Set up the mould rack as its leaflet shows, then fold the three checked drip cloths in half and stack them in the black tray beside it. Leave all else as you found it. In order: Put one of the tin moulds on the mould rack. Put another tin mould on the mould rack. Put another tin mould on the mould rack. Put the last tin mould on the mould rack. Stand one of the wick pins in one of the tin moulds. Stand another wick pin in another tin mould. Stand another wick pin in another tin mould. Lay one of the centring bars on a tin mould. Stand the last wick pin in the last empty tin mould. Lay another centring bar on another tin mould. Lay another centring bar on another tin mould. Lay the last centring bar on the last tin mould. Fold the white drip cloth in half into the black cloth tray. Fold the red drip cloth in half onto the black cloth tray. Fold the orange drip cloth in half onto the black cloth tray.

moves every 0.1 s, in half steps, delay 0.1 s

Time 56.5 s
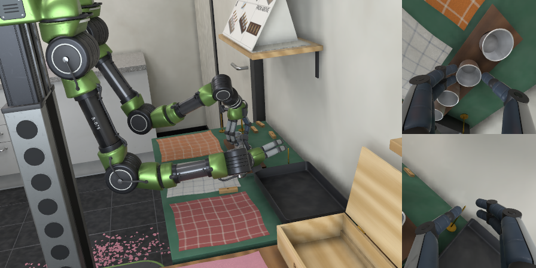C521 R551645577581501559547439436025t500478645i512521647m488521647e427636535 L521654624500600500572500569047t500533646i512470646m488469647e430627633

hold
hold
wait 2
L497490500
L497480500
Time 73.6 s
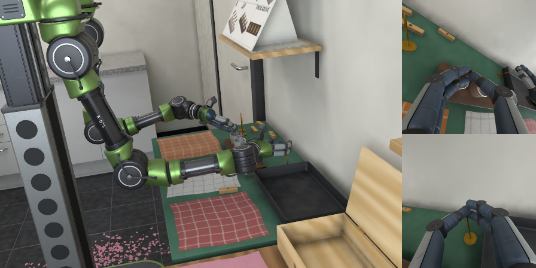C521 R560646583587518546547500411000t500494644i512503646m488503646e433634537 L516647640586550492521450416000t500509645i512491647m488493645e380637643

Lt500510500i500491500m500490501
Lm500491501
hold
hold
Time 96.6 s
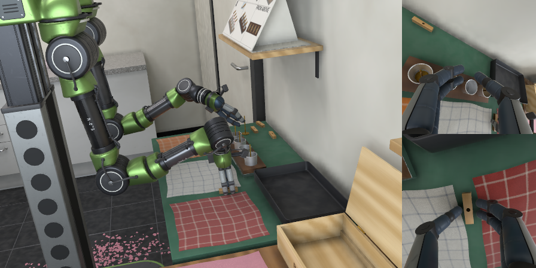C521 R505667554509600501507500400025t500478645i512521646m488521646e420637536 L522634627575565487527452416020t500519646i512482647m488482647e395637645

Rm500501501 L492502620500492500500
L493502622500492500500
L495504620500492500500
Rt500499501 L495506617
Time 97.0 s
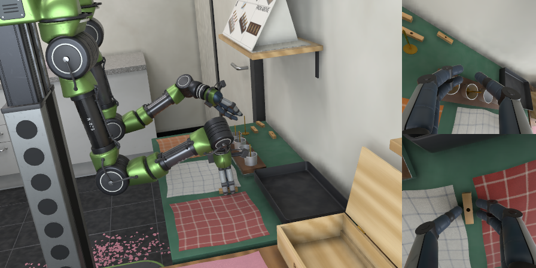C521 R505667554509600501507500400025t500478645i512521646m488521647e420637536 L521635646576565490530452418021t500519646i512481646m488482647e396637646

L499516612500494500500
L501524605500494500500
L506538596
L510548585
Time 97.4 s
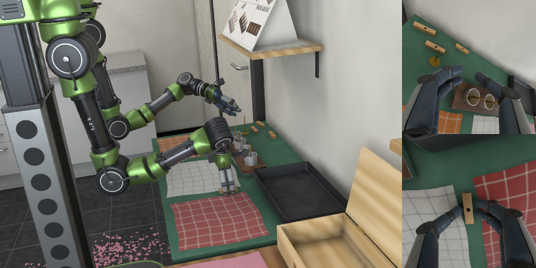C521 R505667554509600501507500400025t500479646i512521646m488521647e420637536 L521638664576565492532452419021t500519646i512481646m488482647e399637649

L514554574
L515556563
L515552547
L517542533
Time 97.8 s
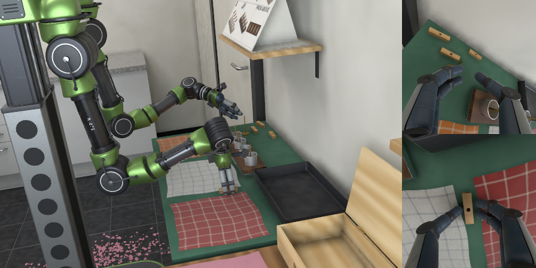C521 R505667554509600501507500400025t500479646i512521646m488521647e420637536 L524647675576565492533452419021t500519646i512481646m488482647e402636652

Rt500498500 L518532519
L518522509
L514516501
L510510500
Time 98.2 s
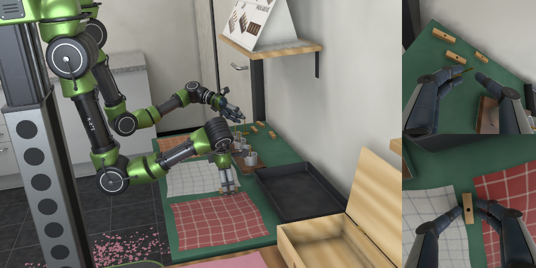C521 R505667554509600500507500400026t500478646i512521646m488521647e420637536 L527652677576565492533452419021t500519646i512481646m488482647e405636653

L504506499
hold
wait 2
L502498499
Rt500499500 L503498497
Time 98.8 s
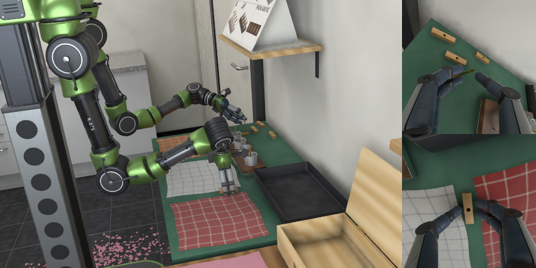C521 R505667554509600500507500400026t500478646i512521646m488521647e420637536 L528653677576565492533452419021t500519646i512481646m488482647e405636654

Rt500500499 L506498498
L507498496
Rm500500501
Rt500500501m500500501
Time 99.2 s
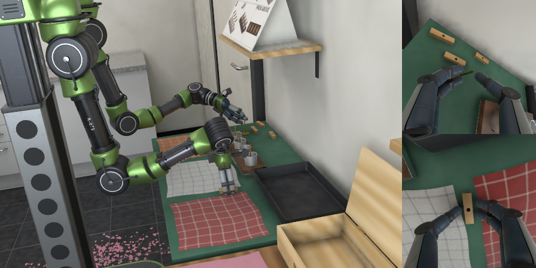C521 R505667554509600500507500400026t500478645i512521646m488521647e420637536 L529653677576565492533452419021t500519646i512481646m488482647e406636654

Rm500500501
Rm500500499
Rt500501500m500500499
hold
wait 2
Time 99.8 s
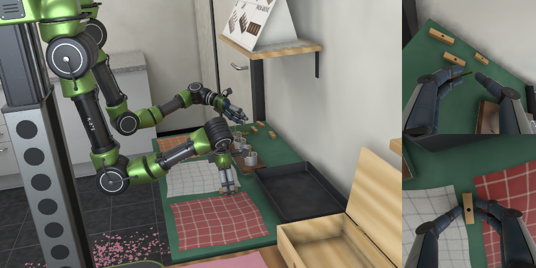C521 R505667555509600501507500400025t500479645i512521646m488521646e420637536 L529653677576565492533452419021t500519646i512481646m488482647e406635654

Lt500495500i500504500m500506500
R499502498
Rm500500501 Lt500495500i500504500
Lt500495500i500505500m500506500
Lt500495500m500506500
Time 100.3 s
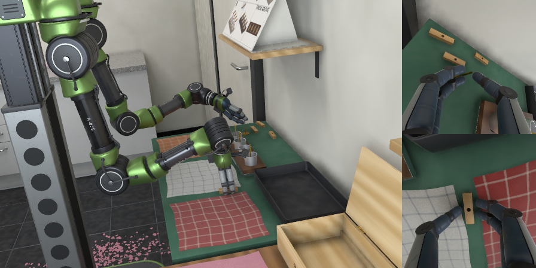C521 R505667555509600501507500400025t500478645i512521646m488520646e420637536 L529653677576565492533452419010t500514646i512485646m488488647e406635654

Lt500495500i500505500m500506500
Lt500495500i500505500m500506500
Lt500495500i500505500
Lt500496500i500505500
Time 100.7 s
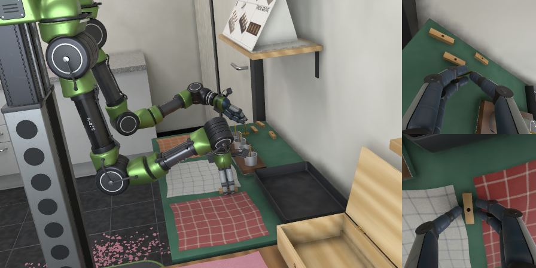C521 R505667554508600501507500400025t500478645i512521646m488520646e420637536 L529653677576565492533452419000t500508646i512491647m488494647e406635654

Li500505500
Lt500497498i500502499m500503498
Lt500496497i500502498m500504498
Rm500501501
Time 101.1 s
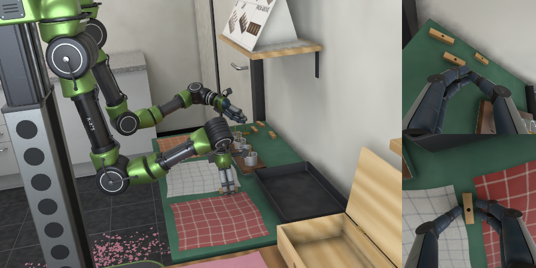C521 R505667554508600501507500400025t500478645i512521646m488520647e420637536 L529653677576565492533452419000t500506645i512492647m488496646e406635654

Lt500495499i500504499m500504499
Lt500496499i500505499m500504499
L499496498
L499492498
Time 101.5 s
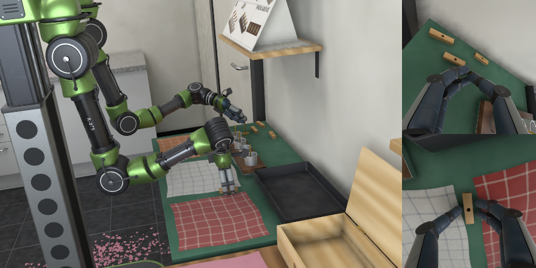C521 R505667554508600501507500400025t500478646i512521646m488520647e420637536 L529653677576565492533452419000t500506645i512492647m488497646e406635654

L499488498
L499484498i500504498
L497482500
Rm500502500 L497480500
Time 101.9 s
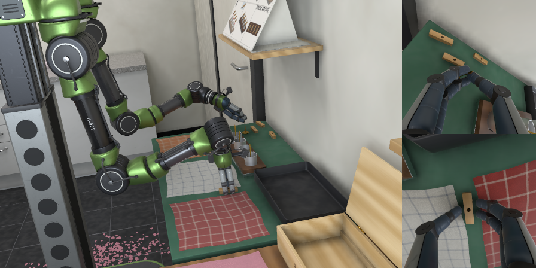C521 R505667554508600501507500400025t500478646i512521646m488520647e420637536 L529651677576565492533452419000t500506645i512493647m488497647e406635654

L497482500
L500486500
Rm500502501 L500490500
hold
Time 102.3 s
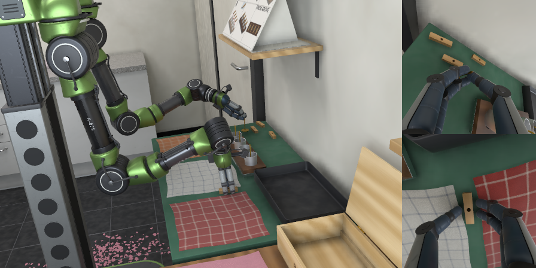C521 R505667555508600501507500400025t500478645i512521646m488521646e420637536 L529648677576565492533452419000t500506645i512493647m488497647e407635654

hold
hold
L500486490
L500472482
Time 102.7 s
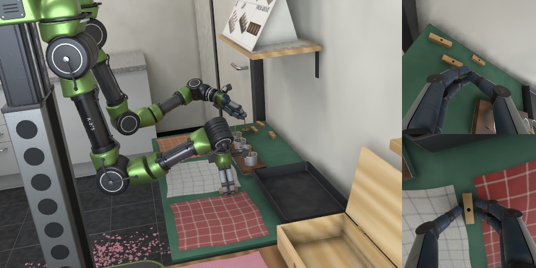C521 R505667555508600501507500400025t500478645i512521646m488520646e420637536 L529648677576565492533452419000t500506645i512493647m488497647e407635654

L502454467501500502500
L503444456
L503440441
L505444427502502499500
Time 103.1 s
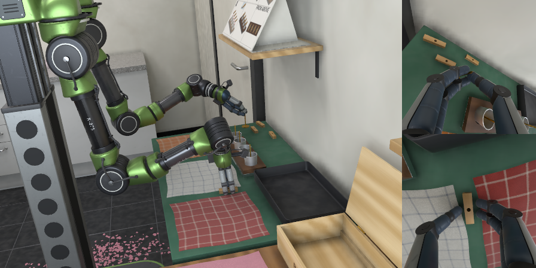C521 R505667555508600501507500400025t500478645i512521646m488520646e420637536 L530640671575565493533453419000t500506645i512493647m488497647e407635653

L503458409502504499500
L503470397502506499500
L503480387500508500500
L503488381500508500500
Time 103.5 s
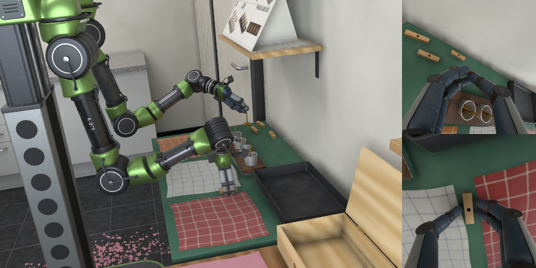C521 R505667555508600501507500400025t500478645i512521646m488520646e420637536 L531635655575565491531453417000t500506645i512493647m488497647e406636650

L504492378499510498500
L502492377499510498500
L501492378499510498500
L499494382500508500500
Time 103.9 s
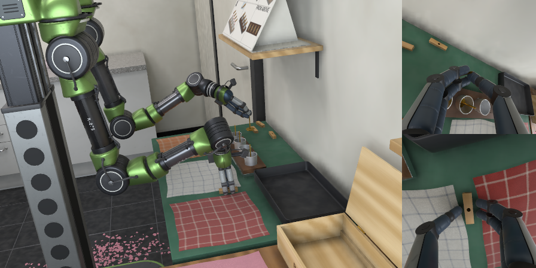C521 R505667555508600501507500400025t500478645i512521646m488520646e420637536 L532633636575565488527453416000t500506645i512493647m488497647e405636646

L494496389500508500500
L488496396
L478498407
L470500419
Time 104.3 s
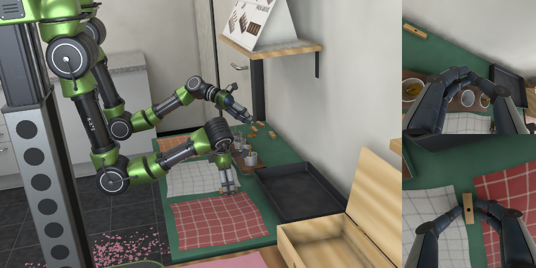C521 R505667554508600501507500400025t500478645i512521646m488520646e420637536 L530633619574565485524453415000t500506645i512493647m488497647e404636644

Rm500503501 L464502431499502498500
L463504442
L468502454
L474502465
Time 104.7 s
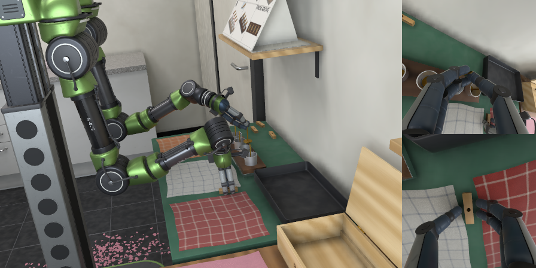C521 R505667554508600501507500400025t500478645i512521646m488520646e420637536 L525634608575565485524453415000t500506645i512493647m488497647e400637643

L481502477
hold
hold
hold
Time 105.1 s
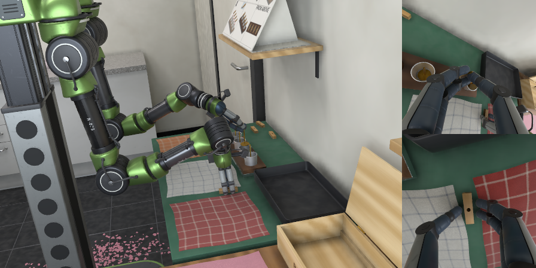C521 R505667554508600501507500400025t500478645i512521646m488520646e420637536 L523634605575565485523453415000t500506645i512493647m488497647e398637643

hold
L500504500
R499504498498500501500 L498508501t500497499i500505498
R500504500498500504500 L498516501
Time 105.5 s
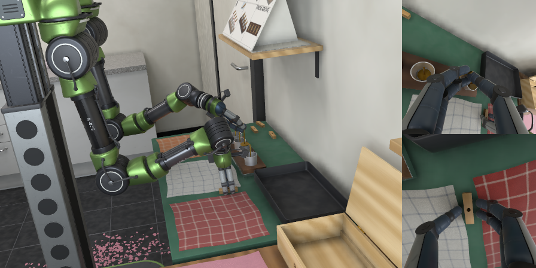C521 R505667554508600501507500400025t500478645i512521646m488520646e420637536 L523635605575565484523453415000t500506645i512493647m488497647e398637643

L497524500
R500504500498500504500 L497530500
R500504500497500505500m500503502 L499534498
R500506500498500507500 L497534500
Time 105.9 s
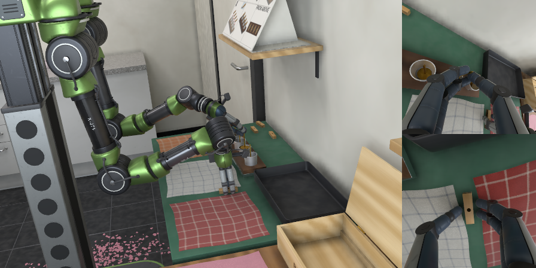C521 R506667555506600500507499400025t500479645i512521646m488521647e421637536 L523639606575565484523453415000t500506646i512493647m488497646e396637643

R498506501498500507500 L497534500
R498506501498500507500m500503501 L497534500
R497506500497500505500t500499501 L497530500
R497506500497500505500 L497526500
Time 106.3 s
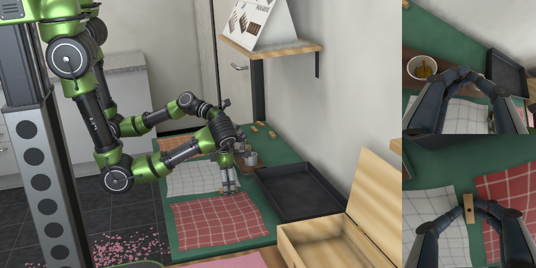C521 R506667555502600499508499400024t500479645i512521646m488521647e423636536 L523645605575565484523453415000t500506646i512493647m488497646e394637643

L499520498
Rt500498501
Rm500501500
Rt500497501
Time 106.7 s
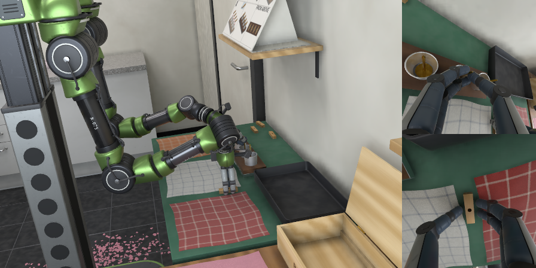C521 R506667555501600498508498400025t500480645i512521646m488522648e424636536 L523647605575565484523453415000t500506646i512493647m488497646e394637643

Rm500500499
R497506497498500501500m500499499
Rt500497501m500498499
R497506500t500504501i500496501m500494500 L498500501t500498499i500502499m500502499
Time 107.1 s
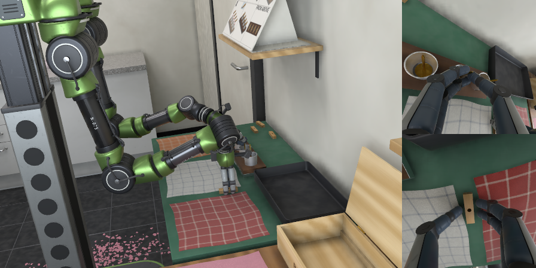C521 R506667555501600498507498400025t500479645i512521646m488522647e424636536 L523647605575565484523453415000t500506646i512493647m488497646e394637643

Lt500501500i500501500m500501500
R497508500t500505500i500496500m500495500 Lt500502500i500498500m500498500
R497508497t500499500i500494500m500494500 Lt500503500i500497500m500497500
Ri500494500m500494500 Lt500504500i500496500m500495500
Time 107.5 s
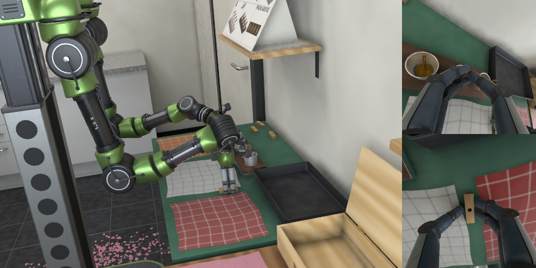C521 R506667555501600499508498400018t500481646i512517647m488516647e424636536 L523647606575565484523453415000t500508646i512491647m488496647e394637643

Rm500494500 L499498498t500507500i500492500m500490500
Rt500499500i500494499m500494499 Lt500511500i500490500m500487500
Ri500494499m500494499 Lt500509500i500493500m500489500
Ri500494499m500497499
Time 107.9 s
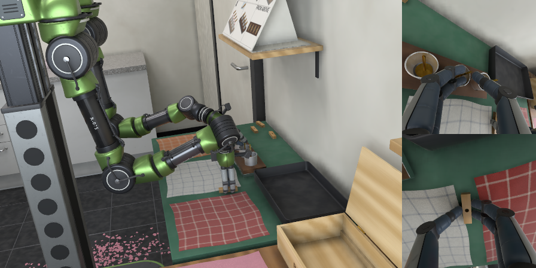C521 R506667555500600498508498400013t500480645i512511647m488510647e424636536 L523647605575565484523453415017t500518646i512483647m488485646e394637643

Rt500501500i500499499
Rt500505499i500497498m500496498
Rt500506499i500497498
hold
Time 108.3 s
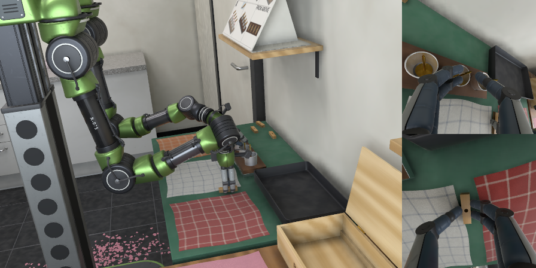C521 R506667555500600498508498400012t500480645i512510646m488509646e424636536 L523647605575565484523453415021t500520646i512482647m488482647e394637643

hold
R497504497 L497488500t500503500i500496500m500496500
R497500497 L493476501t500512500i500488500m500488500
R497496497 L490460503501500502500t500520500i500480500m500480500
R496492498 L488450504504500499500t500522500i500478500m500478500
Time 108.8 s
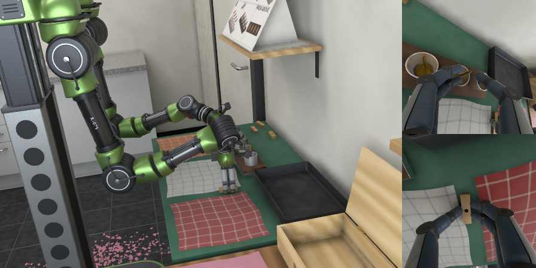C521 R506667555500600498508498400012t500480645i512510646m488509646e424636536 L522645606574565484523453415033t500526646i512476647m488476647e394638643

R497486500 L493448511510502497500
R497482500 L500454516518502493500
R500478500 L509466524528504490500m500496500
R500478500 L517478530538504487500
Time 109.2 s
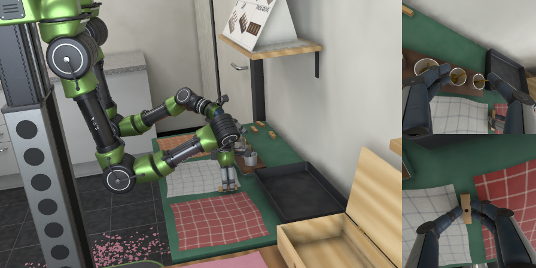C521 R505665555500600498507498400012t500480645i512510646m488509646e425636536 L522638607576564488522458412070t500544646i512457647m488457647e395637643

R500480500 L521486535544506485500
R497482500 L523492535547506485500
R497486500 L523494535547508485500
R497488500 L523494535547508485500
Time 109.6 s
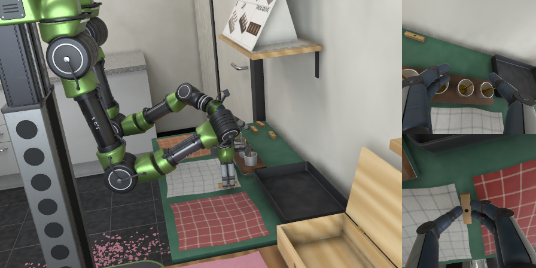C521 R506662555500600498508498400012t500480645i512510646m488509646e426636536 L525635613580559500516478404071t500545646i512457647m488456647e398637643

R498492501 L522494533548510486500
L522494533548510486500
L522496533550512488500
L521498532548512489500
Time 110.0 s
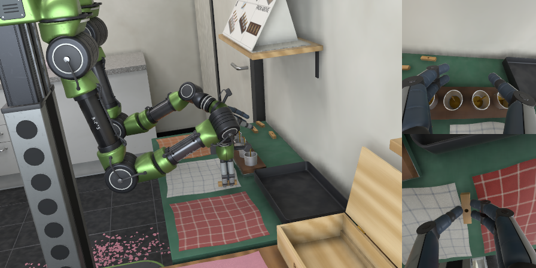C521 R506661555500600498507498400012t500480645i512510646m488509646e426636536 L529635619585551511510504401071t500545646i512457647m488456647e401637642

L520498530548514489500
L520498530548514489500
L520498530546516490500
L518498529548516492500
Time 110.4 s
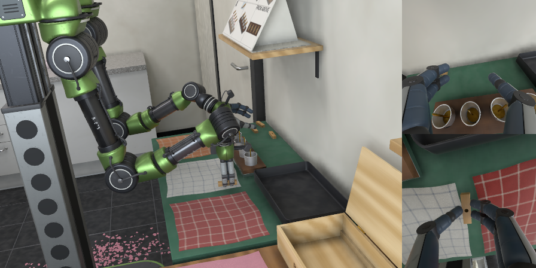C521 R506661555500600498508498400012t500480645i512510646m488509646e426636536 L533634624589542517504530405071t500545646i512457647m488456647e403636642

L518498529546518493500
L517500527547518495500
L517500527547518495500
L517502527547518495500
